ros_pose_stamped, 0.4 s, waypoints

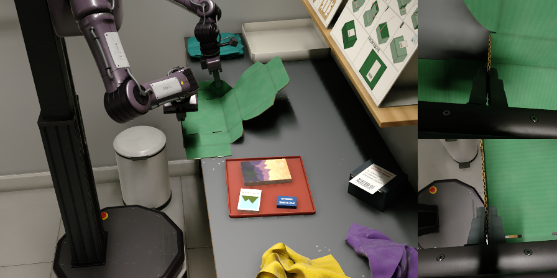R 286 -10 853, 0 50 -87, 100 1 0, 3. L 432 177 866, 17 1 -99, 2 -100 -1, 3. Base. Camera 276 -1600 1870, 5 82 -57, 100 -9 -4
right_pose: {position: {x: 0.2863, y: -0.0099, z: 0.8530}, orientation: {x: -0.681, y: -0.686, z: -0.182, w: 0.183}}
right_gripper: {position: 0.0026}
left_pose: {position: {x: 0.4318, y: 0.1765, z: 0.8661}, orientation: {x: -0.996, y: -0.009, z: -0.084, w: 0.003}}
left_gripper: {position: 0.0025}
base: {forward: 0.0000, left: 0.0000, turn_left: 0.000}

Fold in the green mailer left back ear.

right_pose: {position: {x: 0.2865, y: -0.0097, z: 0.8516}, orientation: {x: -0.680, y: -0.686, z: -0.181, w: 0.186}}
right_gripper: {position: 0.0003}
left_pose: {position: {x: 0.4261, y: 0.1740, z: 0.8653}, orientation: {x: -0.992, y: -0.009, z: -0.129, w: 0.004}}
left_gripper: {position: 0.0000}
